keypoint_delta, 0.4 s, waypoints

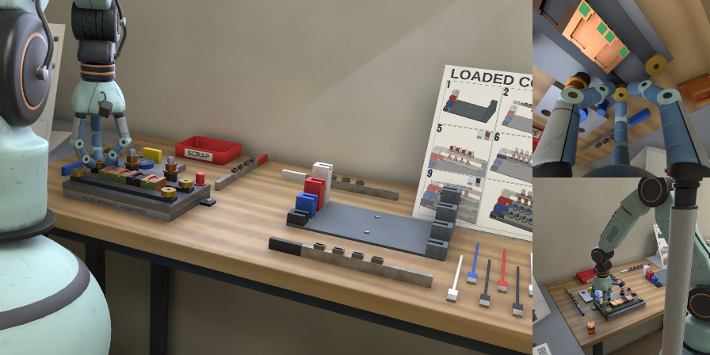R -286 328 1051, 0 100 0, -99 0 13, 19, tips 0 -18 146, 15 9 146, -15 8 146. Base. Camera 381, 2 31 95, 100 -7 0

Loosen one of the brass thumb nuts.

R501500500477500521520500479t500514493i482489489m519490489
